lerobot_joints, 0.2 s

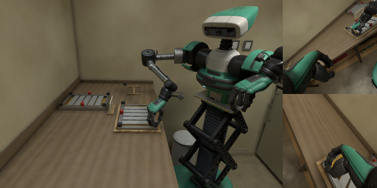R joints 90 42 -108 125 37 -73 95, 423 -61 50, -1 2 -100, 100 3 0, 20, tips 14 29 124, 24 63 125, 6 64 126, -10 43 56, -22 42 51. L joints 70 115 -46 136 114 -62 -2, 327 310 284, -1 0 -100, -88 48 1, 16, tips 15 -31 125, 23 -61 126, 7 -62 126, -10 -40 66, -21 -39 59. Torso joints 301. Base. Camera 944 625 573, -49 -79 -38, -86 52 3
{"right_j1.pos": 90.0, "right_j2.pos": 41.7, "right_j3.pos": -107.9, "right_j4.pos": 124.6, "right_j5.pos": 37.3, "right_j6.pos": -73.4, "right_j7.pos": 94.5, "right_grip.pos": 21, "right_thumb_x.pos": 14.1, "right_thumb_y.pos": 28.8, "right_thumb_z.pos": 124.0, "right_index_x.pos": 23.6, "right_index_y.pos": 63.2, "right_index_z.pos": 125.0, "right_middle_x.pos": 6.2, "right_middle_y.pos": 63.8, "right_middle_z.pos": 125.5, "right_ring_x.pos": -9.8, "right_ring_y.pos": 42.7, "right_ring_z.pos": 55.8, "right_little_x.pos": -22.1, "right_little_y.pos": 41.8, "right_little_z.pos": 50.8, "left_j1.pos": 70.1, "left_j2.pos": 114.6, "left_j3.pos": -45.7, "left_j4.pos": 136.1, "left_j5.pos": 114.4, "left_j6.pos": -61.7, "left_j7.pos": -1.7, "left_grip.pos": 16, "left_thumb_x.pos": 15.5, "left_thumb_y.pos": -31.2, "left_thumb_z.pos": 124.8, "left_index_x.pos": 23.3, "left_index_y.pos": -61.5, "left_index_z.pos": 125.7, "left_middle_x.pos": 6.7, "left_middle_y.pos": -62.0, "left_middle_z.pos": 125.6, "left_ring_x.pos": -10.0, "left_ring_y.pos": -40.1, "left_ring_z.pos": 65.9, "left_little_x.pos": -21.5, "left_little_y.pos": -39.2, "left_little_z.pos": 59.1, "t1.pos": 301.5, "forward.pos": 0.0, "left.pos": 0.0, "turn_left.pos": 0.0}

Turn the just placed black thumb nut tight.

{"right_j1.pos": 86.3, "right_j2.pos": 30.7, "right_j3.pos": -103.4, "right_j4.pos": 117.7, "right_j5.pos": 43.5, "right_j6.pos": -95.6, "right_j7.pos": 119.5, "right_grip.pos": 5, "right_thumb_x.pos": 16.8, "right_thumb_y.pos": 45.4, "right_thumb_z.pos": 118.9, "right_index_x.pos": 23.1, "right_index_y.pos": 59.3, "right_index_z.pos": 123.3, "right_middle_x.pos": 5.5, "right_middle_y.pos": 54.6, "right_middle_z.pos": 121.6, "right_ring_x.pos": -9.8, "right_ring_y.pos": 42.8, "right_ring_z.pos": 55.6, "right_little_x.pos": -21.7, "right_little_y.pos": 41.8, "right_little_z.pos": 50.8, "left_j1.pos": 70.1, "left_j2.pos": 114.6, "left_j3.pos": -45.8, "left_j4.pos": 136.1, "left_j5.pos": 114.5, "left_j6.pos": -61.7, "left_j7.pos": -1.8, "left_grip.pos": 16, "left_thumb_x.pos": 15.3, "left_thumb_y.pos": -31.4, "left_thumb_z.pos": 125.0, "left_index_x.pos": 23.3, "left_index_y.pos": -61.5, "left_index_z.pos": 125.7, "left_middle_x.pos": 6.7, "left_middle_y.pos": -62.0, "left_middle_z.pos": 125.7, "left_ring_x.pos": -10.0, "left_ring_y.pos": -40.0, "left_ring_z.pos": 65.9, "left_little_x.pos": -21.2, "left_little_y.pos": -39.2, "left_little_z.pos": 58.5, "t1.pos": 301.8, "forward.pos": 0.0, "left.pos": -0.1, "turn_left.pos": 0.0}
